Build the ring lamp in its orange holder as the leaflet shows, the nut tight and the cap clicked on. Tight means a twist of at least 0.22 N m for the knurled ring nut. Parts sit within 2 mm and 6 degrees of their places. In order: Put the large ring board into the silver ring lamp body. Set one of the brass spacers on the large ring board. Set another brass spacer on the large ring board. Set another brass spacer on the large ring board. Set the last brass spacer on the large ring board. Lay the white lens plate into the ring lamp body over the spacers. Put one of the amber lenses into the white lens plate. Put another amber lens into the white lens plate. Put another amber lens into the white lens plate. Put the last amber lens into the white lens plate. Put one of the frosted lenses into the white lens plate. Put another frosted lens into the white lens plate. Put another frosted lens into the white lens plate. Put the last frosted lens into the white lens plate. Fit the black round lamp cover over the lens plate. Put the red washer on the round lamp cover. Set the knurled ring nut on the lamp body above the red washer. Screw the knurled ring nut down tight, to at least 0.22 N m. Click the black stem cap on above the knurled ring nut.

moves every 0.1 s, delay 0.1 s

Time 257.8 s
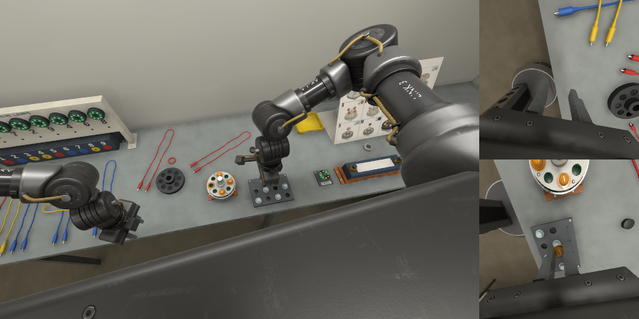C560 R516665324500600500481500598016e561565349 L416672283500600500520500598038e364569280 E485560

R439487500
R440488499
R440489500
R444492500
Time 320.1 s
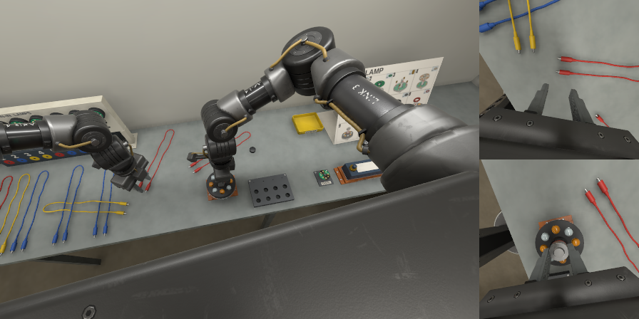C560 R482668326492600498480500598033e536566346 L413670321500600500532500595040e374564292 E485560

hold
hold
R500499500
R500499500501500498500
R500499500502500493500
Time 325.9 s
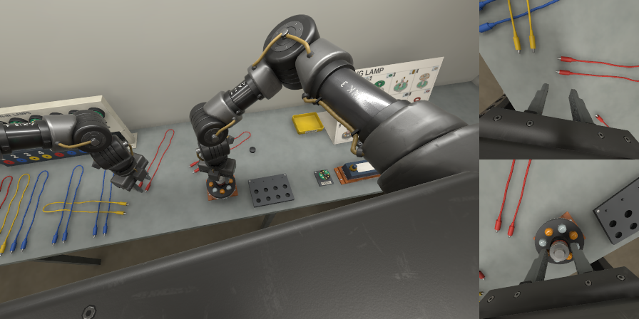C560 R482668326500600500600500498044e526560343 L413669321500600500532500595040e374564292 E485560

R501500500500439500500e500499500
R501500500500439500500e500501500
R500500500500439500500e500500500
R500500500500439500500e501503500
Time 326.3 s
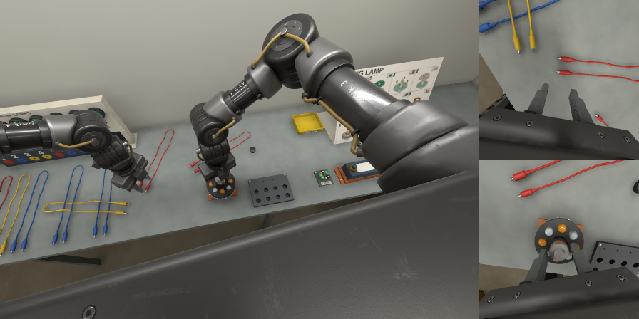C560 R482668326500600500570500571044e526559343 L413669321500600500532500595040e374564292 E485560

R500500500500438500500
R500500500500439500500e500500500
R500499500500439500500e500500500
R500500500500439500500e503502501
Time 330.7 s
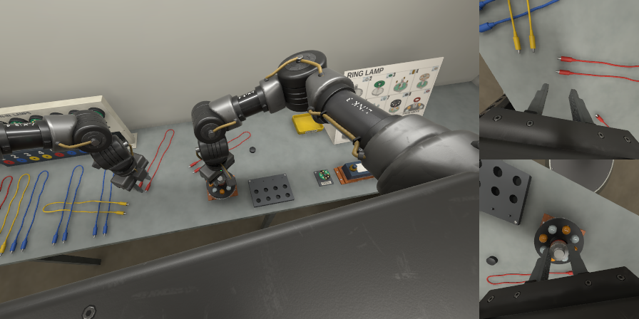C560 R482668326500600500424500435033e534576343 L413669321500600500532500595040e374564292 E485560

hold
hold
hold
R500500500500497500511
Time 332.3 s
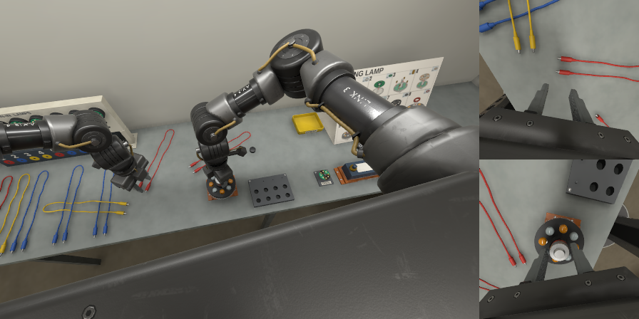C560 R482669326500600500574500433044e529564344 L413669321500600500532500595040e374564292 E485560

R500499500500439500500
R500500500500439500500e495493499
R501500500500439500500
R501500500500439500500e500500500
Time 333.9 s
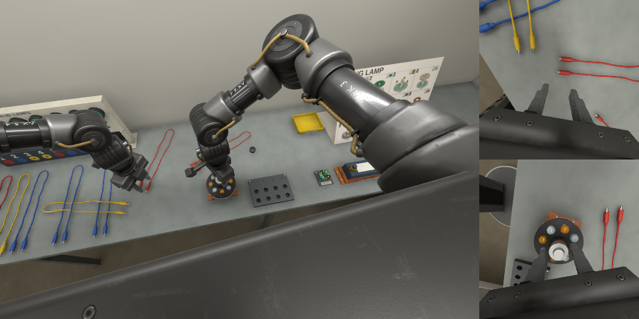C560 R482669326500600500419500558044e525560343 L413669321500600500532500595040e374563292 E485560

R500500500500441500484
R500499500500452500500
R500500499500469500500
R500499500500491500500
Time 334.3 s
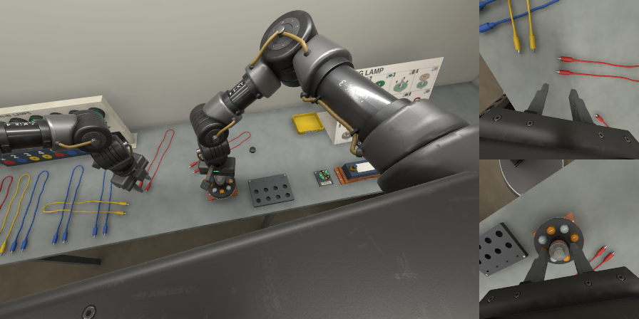C560 R482668326500600500400500496035e524558343 L413670321500600500532500595040e374563292 E485560

R500500500500512500500
R500500500500534500500
R500500500500549500493
R500500500500556500504
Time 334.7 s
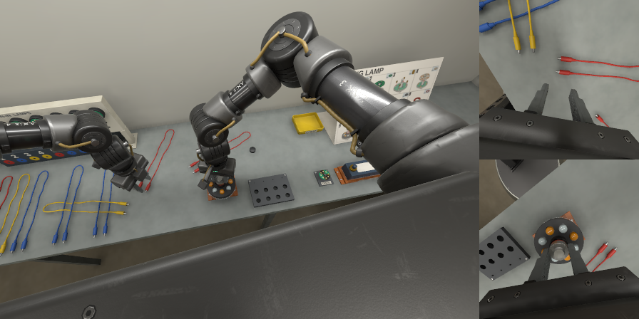C560 R482668326500600500405500532034e526560343 L413669321500600500532500595040e374563292 E485560

R500500500500558500500
R500500500500558500500
R500500500500559500500
R500500500500558500500e507513500
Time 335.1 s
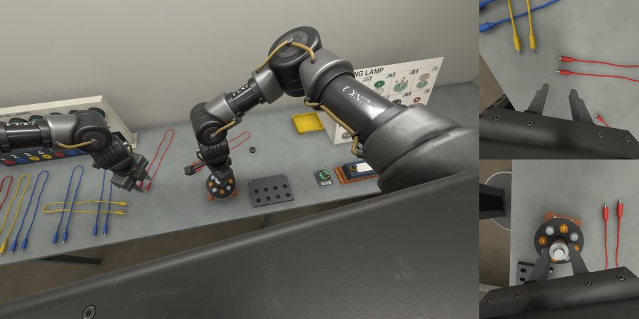C560 R482669326500600500455500589034e530566344 L413669321500600500532500595040e374563292 E485560

R499500500500558500500
R499500500500558500500
R499500500500559501500
R500500501501559500500
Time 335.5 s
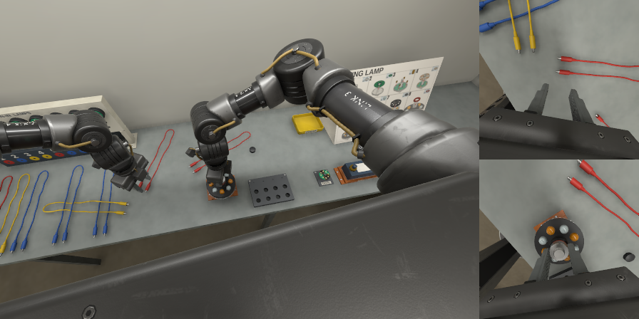C560 R482668326500600500530500595033e533572344 L413669321500600500532500595040e374563292 E485560

R500500501500558500504e502506499
R500500500500559500500e501501500
R500500500500559500500e501501500
R500501500501559500500e500500500
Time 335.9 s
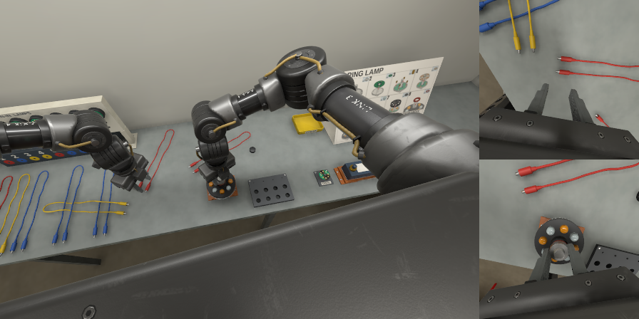C560 R482669326500600500588500547033e533574343 L413669321500600500532500595040e374563292 E485560

R500500500500559500500
R500500500500559500500e498498500
R500500500500559500500
R500500500500558500500e498498500
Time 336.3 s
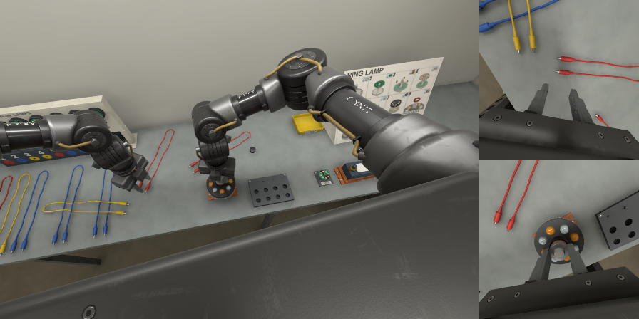C560 R482669326500600500596500471033e533574343 L413669321500600500532500595040e374563292 E485560

R500500500500559500500e500500500
R500500500500558500500e499496501
R500500500500559500500e499499500
R500500500500558500500e500501500
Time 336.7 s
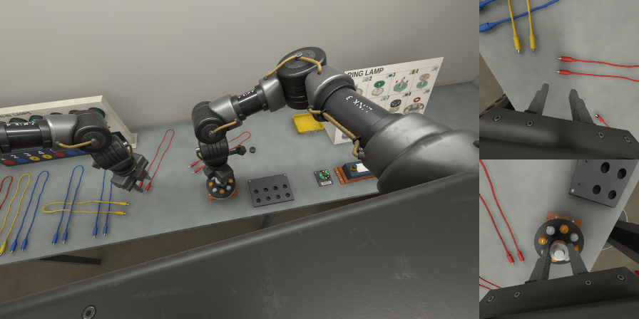C560 R482668326500600500548500412033e533573343 L413669321500600500532500595040e374563292 E485560

R500501500500559500500e500500500
R500501500500558500500
R500501501500558500500e499499500
R500501501500559500500e501501500
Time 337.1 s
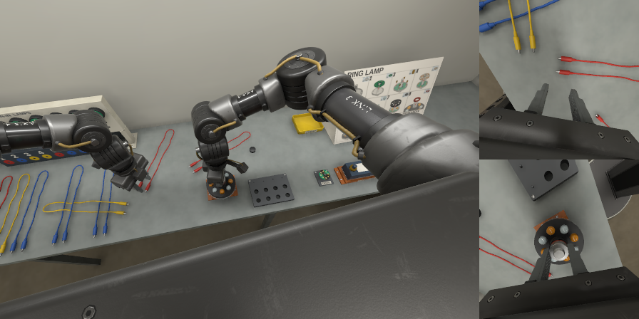C560 R482669326500600500472500404033e534574343 L413669321500600500532500595040e374563292 E485560

R500501501500557500500
R500500501500546500500
R500500501500532500500
R500500501500517500500
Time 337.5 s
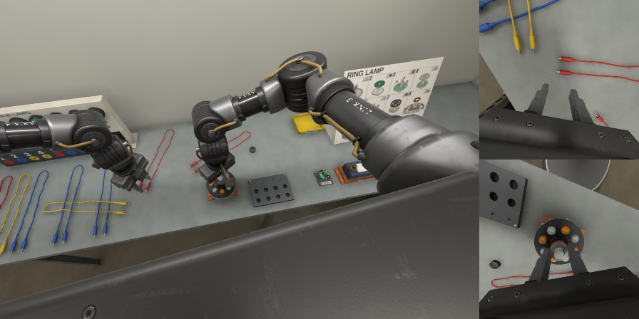C560 R482668326500600500422500438033e534577343 L413669321500600500532500595040e374563292 E485560

hold
hold
hold
R500500500500497500511
R500500500500491500500
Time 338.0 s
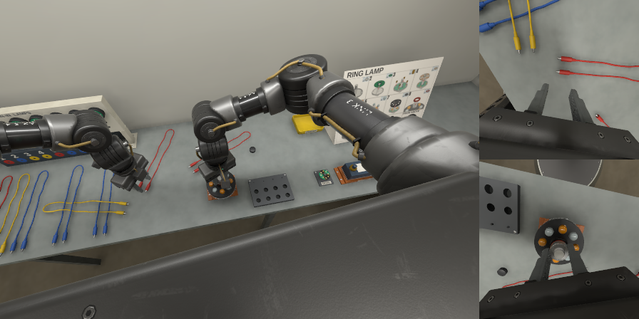C560 R482669326500600500419500442033e535577343 L413669321500600500532500595040e374563292 E485560

R500500500500480500500e497493501
R500500500500469500500
R500500500500456500500
R500500499500446500500e495487502
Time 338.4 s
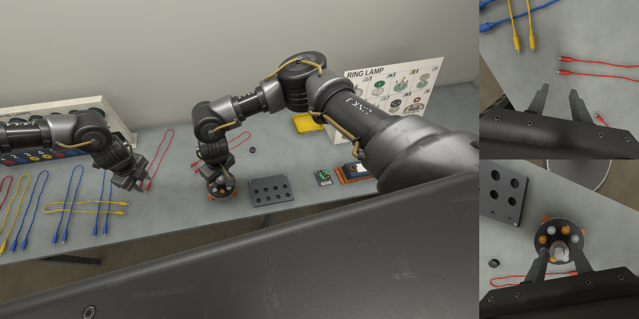C560 R482669326500600500439500421044e534574343 L413670321500600500532500595040e374563292 E485560

R500500499500441500500
R500500500500440500500
R500500500500439500500e492484501
R500499500500439500500
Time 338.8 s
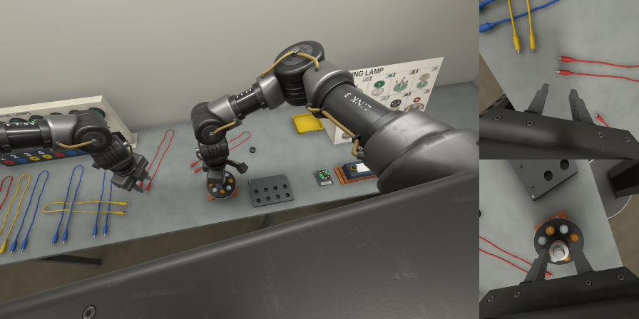C560 R482669326500600500512500401044e531569344 L413670321500600500532500595040e374563292 E485560

R500500500500439500500
R500500499500438500500e492484500
R501500500500438500500
R501499500500439500500
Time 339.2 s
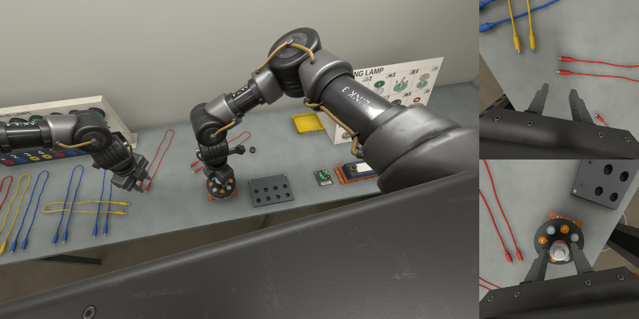C560 R482669326500600500581500441044e527563343 L413669321500600500532500595040e374563292 E485560

R500500500500439500500e495493499
R500500500500439500500
R500500500500439500500e500499500
R500499500500439500500
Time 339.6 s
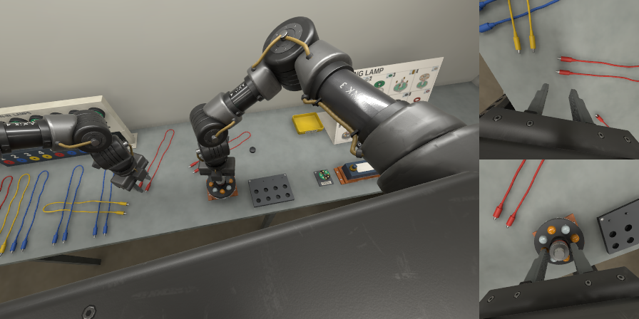C560 R482669326500600500598500518044e525560343 L413670321500600500532500595040e374563292 E485560

R500500500500439500500e503501501
R500500500500438500500e503501501
R500500500500439500500e503502501
R501500500500439500500e500500500
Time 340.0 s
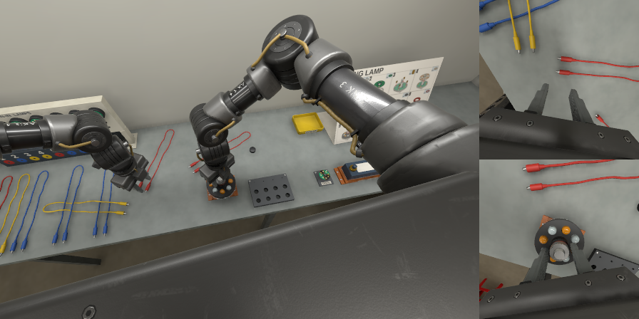C560 R482669326500600500554500584044e526560343 L413669321500600500532500595040e374563292 E485560

R500500500500439500500e500499500
R500500499500440500500e501503500
R500500500500439500500
R501500500500439500500e500501500
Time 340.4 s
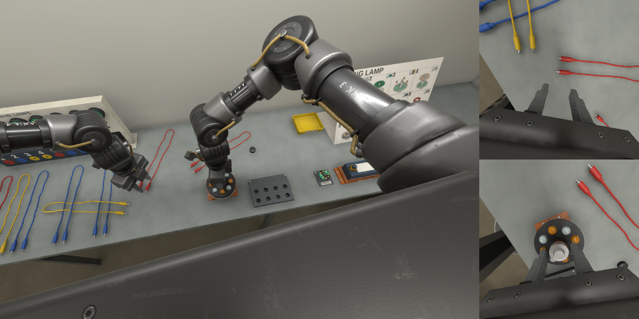C560 R482669326500600500477500597044e526560343 L413670321500600500532500595040e374563292 E485560

R500499500500439500500e500500500
R500500499500440500500e503502501
R500499500500439500500
R500500500500441500484
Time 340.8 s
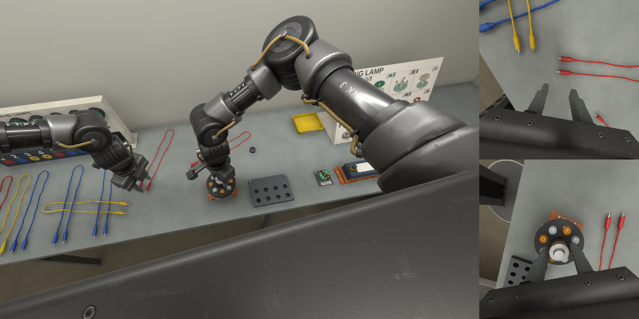C560 R482669326500600500413500550044e525560343 L413669321500600500532500595040e374563292 E485560

R500500500500452500500
R500500500500468500500
R500500500500491500500
R500500500500512500500
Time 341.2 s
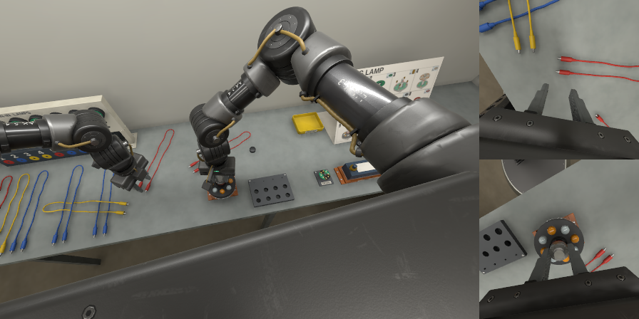C560 R482669326500600500400500495033e523556343 L413669321500600500532500595040e374563292 E485560

R500500500500534500500
R500500500500549500500
R500500500500556500500
R500500500500558500500
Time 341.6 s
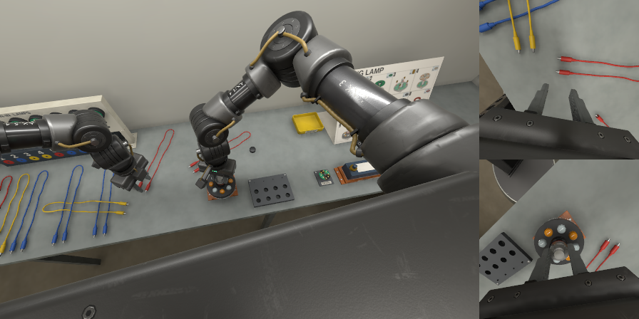C560 R482669326500600500409500541033e526561343 L413669321500600500532500595040e374563292 E485560

R500500500500558500500
R500500500500559500500
R500500500500559500500
R500500500500559500500
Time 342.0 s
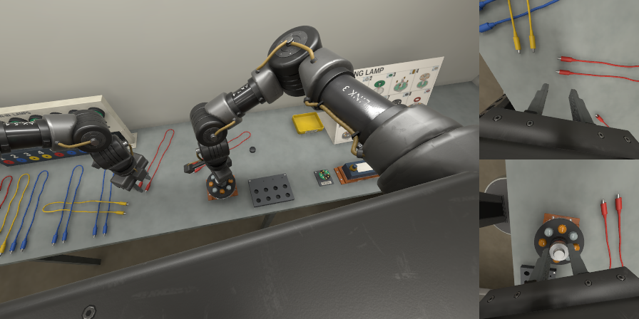C560 R482669326500600500464500593033e530567344 L413669321500600500532500595040e374563292 E485560

R500500500500559500500
R500500500500558500500
R500500500500558500500
R500500500500558500500e505509499
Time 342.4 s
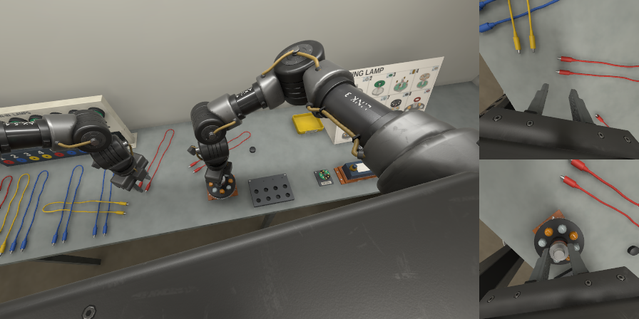C560 R482669326500600500539500592033e533573343 L413669321500600500532500595040e374563292 E485560

R500500500500559500500e502501500
R500500500500559500500
R500500500500558500500e499499500
R500500500500558500500
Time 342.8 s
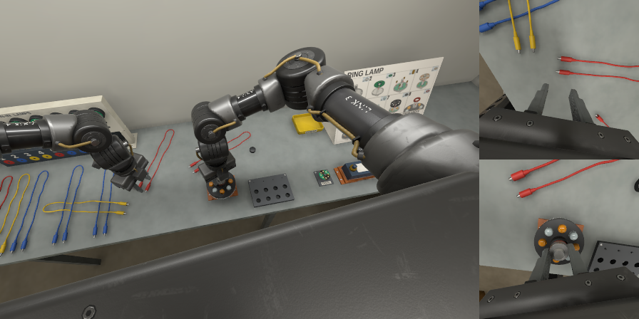C560 R482669326500600500593500537033e534575343 L413669321500600500532500595040e374563292 E485560

R500500500500558500500e500497501
R500500501500559500500e500500500
R500500501500559500500e500499500
R500500500501559500500e500499500
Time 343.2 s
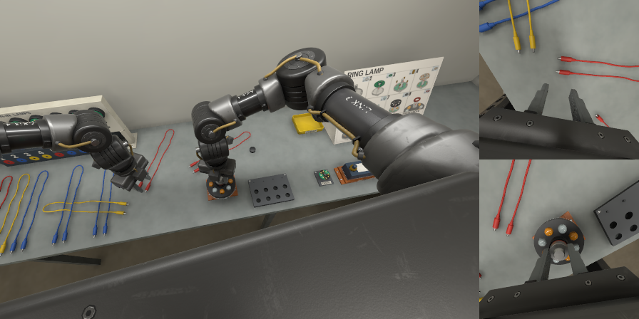C560 R482669326500600499592500462033e534574343 L413669321500600500532500595040e374563292 E485560

R500500500501559500500e500500500
R500500500500558500500e500497501
R500500500500558500500
R500500500500558500500e499499500
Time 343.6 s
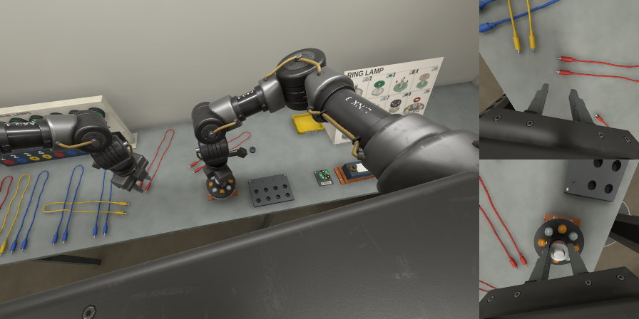C560 R482669326500600500539500408033e533574343 L413669321500600500532500595040e374563292 E485560

R500500500500559500500e501501500
R500500500500558500500e501497501
R500500500500559500500e501501500
R500500500500557500500
